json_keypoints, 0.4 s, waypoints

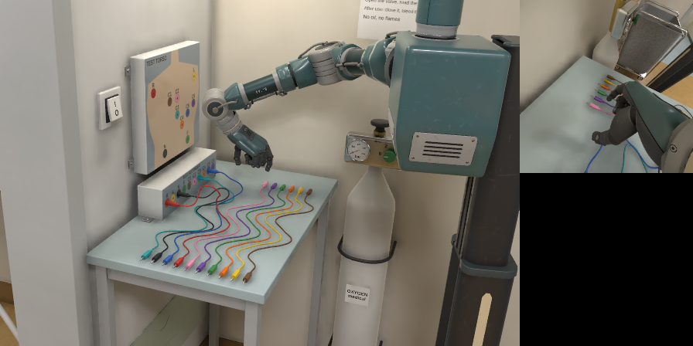R 425 -501 74, 4 -35 -94, -99 12 -8, 48, tips 15 3 124, 15 90 124, 7 44 74, -10 40 66, -22 39 60. Base. Camera 222 1074 656, 11 -93 -36, -99 -13 4
{"arm": {"points": [421.1, -459.1, 186.6, 459.1, -505.6, 77.2, 391.5, -497.1, 71.5], "thumb": [15.2, 3.4, 124.0], "index": [15.1, 89.6, 124.1], "middle": [6.6, 44.0, 74.1], "ring": [-9.7, 40.1, 66.1], "little": [-21.5, 39.2, 59.6]}, "base": [0.0, 0.0, 0.000]}

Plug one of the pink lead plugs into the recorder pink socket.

{"arm": {"points": [420.1, -477.1, 184.9, 455.1, -526.1, 75.6, 388.0, -513.2, 69.8], "thumb": [15.3, 3.3, 123.9], "index": [15.0, 89.8, 124.1], "middle": [6.6, 44.0, 74.2], "ring": [-9.7, 40.2, 65.6]}, "base": [0.2, 0.0, 0.000]}
